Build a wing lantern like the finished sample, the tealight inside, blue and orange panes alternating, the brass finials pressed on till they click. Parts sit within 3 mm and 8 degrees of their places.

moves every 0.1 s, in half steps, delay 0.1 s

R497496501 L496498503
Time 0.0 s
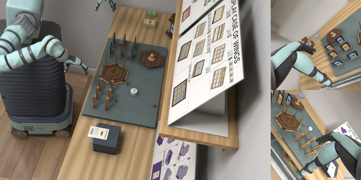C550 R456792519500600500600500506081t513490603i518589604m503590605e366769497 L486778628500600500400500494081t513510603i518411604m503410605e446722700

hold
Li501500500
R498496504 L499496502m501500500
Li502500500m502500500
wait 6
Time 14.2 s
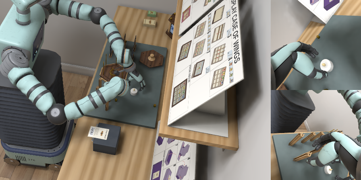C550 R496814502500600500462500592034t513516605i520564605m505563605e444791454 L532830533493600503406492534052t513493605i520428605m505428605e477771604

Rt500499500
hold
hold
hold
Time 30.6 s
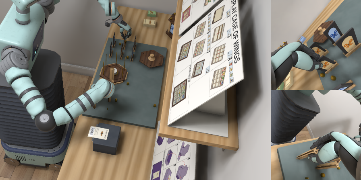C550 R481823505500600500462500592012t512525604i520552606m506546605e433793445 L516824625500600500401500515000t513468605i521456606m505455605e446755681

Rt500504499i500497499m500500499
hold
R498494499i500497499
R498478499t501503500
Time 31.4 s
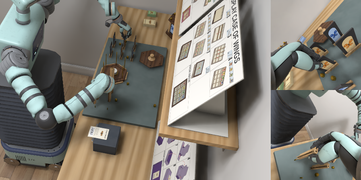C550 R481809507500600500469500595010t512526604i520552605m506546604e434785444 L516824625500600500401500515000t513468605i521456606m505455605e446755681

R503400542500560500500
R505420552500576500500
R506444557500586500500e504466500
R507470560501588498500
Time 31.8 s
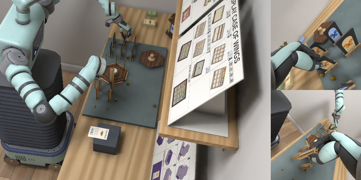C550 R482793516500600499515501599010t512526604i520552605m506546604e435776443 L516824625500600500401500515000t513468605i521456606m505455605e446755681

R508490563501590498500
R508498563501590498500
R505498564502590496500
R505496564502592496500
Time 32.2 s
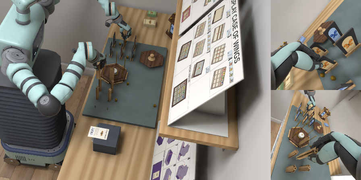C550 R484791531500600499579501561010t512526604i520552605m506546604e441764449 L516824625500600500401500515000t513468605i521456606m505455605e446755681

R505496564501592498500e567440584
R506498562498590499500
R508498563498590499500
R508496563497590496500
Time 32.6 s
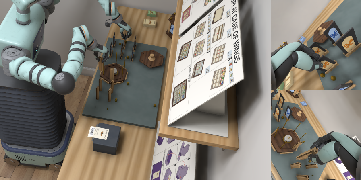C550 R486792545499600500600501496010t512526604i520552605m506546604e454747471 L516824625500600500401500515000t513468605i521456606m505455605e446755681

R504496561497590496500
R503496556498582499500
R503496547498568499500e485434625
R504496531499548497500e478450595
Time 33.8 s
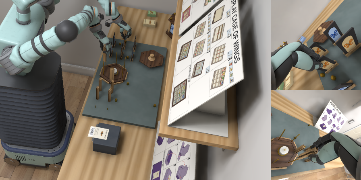C550 R488792560500600499571499429010t512526604i520552605m506546604e451723510 L516824626500600500401500515000t513468605i521456606m505455605e446755681

R494498495506516501500e487484511
R496500495504514500500e489488512
R497502496503508499500
R496504498e495496509
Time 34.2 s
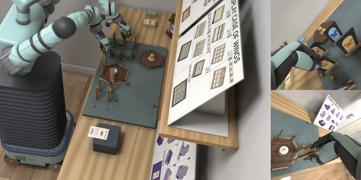C550 R488793559500600502564502423010t512526604i520552605m506546604e449720512 L516824626500600500401500515000t513468605i521456606m505455605e446755681

R496506498e494494511
R496506498e501500507
R497504496e505506503
R497502496e504506502
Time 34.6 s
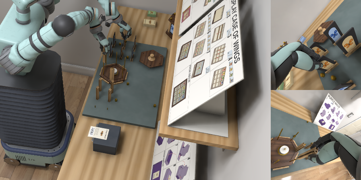C550 R488794559500600502564502423010t512526604i520552605m506546604e448719513 L516824626500600500401500515000t513468605i521456606m505455605e446755681

hold
hold
hold
R498514499502500501500e503504511
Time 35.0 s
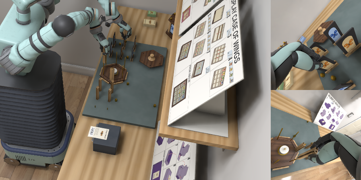C550 R488795559500600502563502423010t512526604i520552605m506546604e448719513 L516824626500600500401500515000t513468605i521456606m505455605e446755681

R500534500e505508521
R498554499
R496570498e518530527
R498574499e515530532
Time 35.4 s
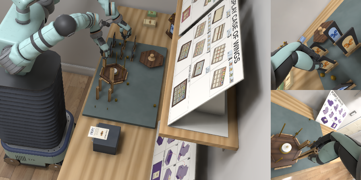C550 R488807559499600503563503423010t512526604i520552605m506546604e450722518 L516824626500600500401500515000t513468605i521456606m505455605e446755681

R498568499e518534527
R496550498
R496532498
R497518496
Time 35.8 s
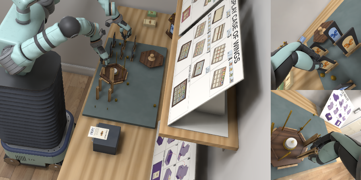C550 R488818559499600503563503423010t512526604i520552605m506546604e452727521 L516824626500600500401500515000t513468605i521456606m505455605e446755681

R499508497500502500500
hold
hold
hold
R496498498t501502500i500499500 L496478498
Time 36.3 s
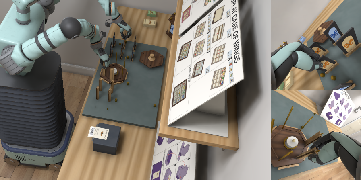C550 R488820559499600503563503422010t512526604i520552605m506546604e453729522 L516824626500600500401500515000t513468605i521456606m505455605e446755681

R496500498t499500500i500499500 L497456496500502500500
Rt500499500i500501500m500501500 L494428486500510500500
Rt500498500i500502500m500502500 L489406469500524500500
R495496497t500497500i500503500m500503500 L480396442498546499500
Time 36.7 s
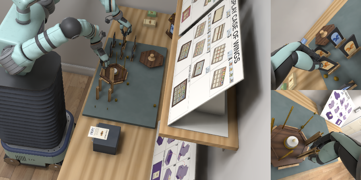C550 R488821559499600503563503422011t512525604i521552606m506546604e453729522 L516813624500600500402500521000t513468605i521457606m505455605e443750682

R496496495t500497500i500503500m500504500 L473398418496566500500
R497496496t501492500i500507500m500512501 L470414406496578500500
R497494496t501495500m500512501 L469436398495584502500
R498478499 L468464396495586502500
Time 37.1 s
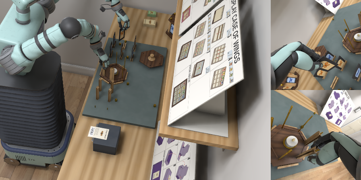C550 R487820559499600503563503422024t512520605i521558606m506555605e453728522 L510793606500600498424502566000t513468605i521457606m505454605e447747678

R498460499 L468486396495586502500e565516448
R499446493501496498500 L468494396495586504500e571522438
R500440482500492500500 L467496395495586504500e576528422
R510458451498478499500 L467498395496584503500
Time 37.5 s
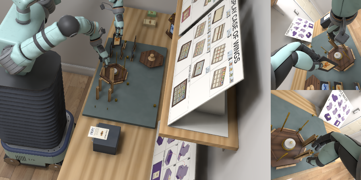C550 R488812558499600503565503424030t512518604i521561606m506561605e450722518 L504790584496600496480503598000t513468605i521457606m505454605e462750664

R522482419498462499500 L468498396496582503500
R527496397498450499500 L469500398498580504500e566550381
R528500384499444497500 L471500408500574504500e555562376
R528506381499444497500 L479504433500554504500e534552400
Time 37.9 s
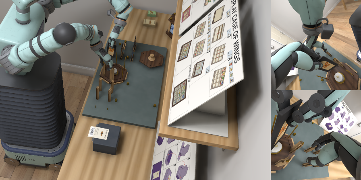C550 R493808540499600501585502447030t512518604i521561606m506561605e449723489 L497790562491600498541505591000t513468605i521457606m505454605e476760640

R527512388497446496500 L484508460499532502500e516536434
R519520415497458496500 L489504483500516500500e505524464
R511528445498472499500 L494502499501504498500e504518484
R506520476500486500500 L497502505
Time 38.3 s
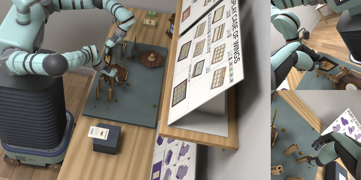C550 R498811520500600500598500478030t512518604i521561606m506561605e444731467 L494792554489599500560506580000t513468605i521457606m505454605e478765631

R503508495 L500500504
hold
hold
hold
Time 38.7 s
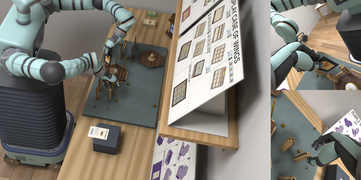C550 R499815516500600501599500484030t512518604i521561606m506561605e443735462 L495792554490599501560506580000t513468605i521457606m505454605e478766631

hold
hold
R498498504 L498498504
L497498505
R498496504
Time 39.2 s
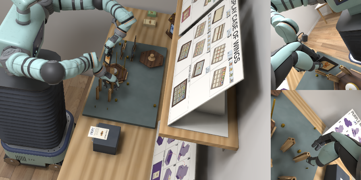C550 R499815517500600501599500484030t512518604i521561606m506561605e443735463 L494792554490599501560506580000t513468605i521457606m505454605e478766631

hold
hold
hold
L500498500502494496500
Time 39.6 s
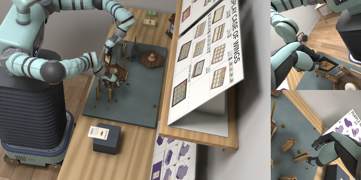C550 R499814517500600501599500484030t512518604i521561606m506561605e443735463 L494792554490599501560506580000t513468605i521457606m505454605e478766631

L501498498503488495500
L501502498503490495500
L498508499504494497500
L497512501
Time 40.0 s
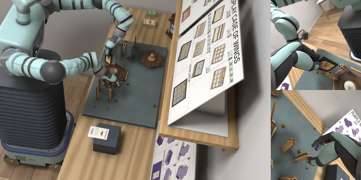C550 R499814517500600501599500484030t512518604i521561606m506561605e443735463 L495794554493600503554502584000t513468605i521457606m505454605e478766632

L497514501500498500500
L500516500
L502516496
L501510498
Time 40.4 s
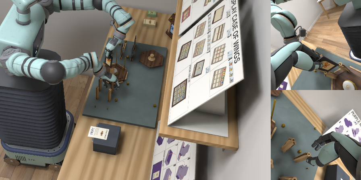C550 R499814517500600501599500484030t512518604i521561606m506561605e443735463 L496798554492600503553502585000t513468605i521457606m505454605e478769632

hold
hold
hold
R497508501498500499500t500506500i499494500m500495500 L490510506494500490500
R497520501 L486526511490500484500
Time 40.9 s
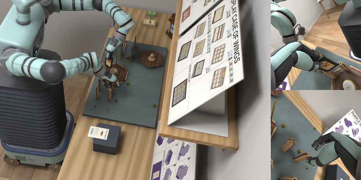C550 R499814517500600501599500484030t512518604i521561606m506561605e443735463 L496798554492600503553502585000t513468605i521457606m505454605e478769632

R496528503i500493500m500494500 L488544510492500489500
R497532501t500504500i500493500m500494500 L495558506
R498526499500502500500t500504500i500494500m500494500 L497562501
R498518499t500504500i500493500m500494500 L498558499
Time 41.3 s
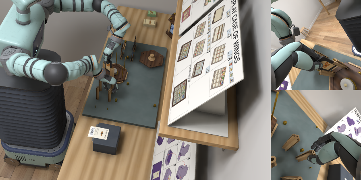C550 R499822517500600500599500484015t513525605i520552606m506553606e446739464 L494810555500600498553502585000t513468605i521457606m505454605e476779638

Rt500504500i500493500m500494500 L497542501
R497500501t500505500i500493500m500494500 L497526501
Rt500503500m500494500 L496514500
Rt500503499m499498499 L497506501
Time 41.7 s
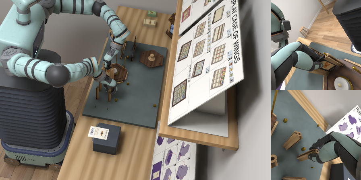C550 R499823517500600500599500483005t513528605i521545606m506546606e447740464 L494819555500600498553502585000t513468605i521457606m505454605e476784638

Ri499497499
hold
Rm500499499
hold
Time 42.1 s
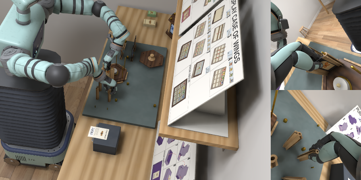C550 R499823517500600500599500483005t512528605i520544606m505546605e447740464 L494819555500600498553502585000t513468605i521457606m505454605e475784638

Lt501497499i499502499
L497498501t500499500i500501500m500501500
R497494501 L497500501t500501500i500499500m500499500
R497478501 Lt500501500i500499500m500498500
R497458501 L497494501t500502500i500498500m500497500
